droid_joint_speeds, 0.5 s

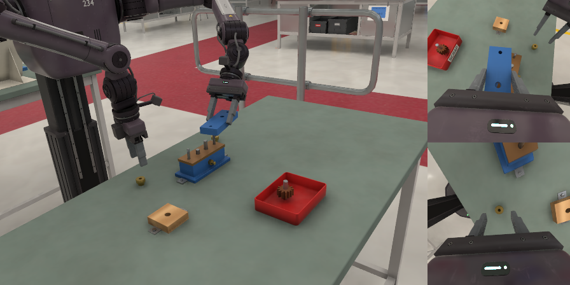R joints 99 22 -119 109 -58 0 -83, 400 -42 87, 0 9 -100, 98 -21 -2, 54. L joints 98 68 -118 107 -32 20 -119, 500 186 150, 21 -64 -73, -95 -31 0, 54. Torso joints 831. Base. Camera 1230 -542 552, -66 63 -42, 71 70 -6

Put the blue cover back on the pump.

[-0.07, -0.13, -0.04, -0.11, -0.07, -0.03, 0.10, 0.51, -0.13, -0.25, -0.01, -0.02, 0.04, 0.05, -0.19, 0.60, 0.000, 0.000, 0.000, 0.000]
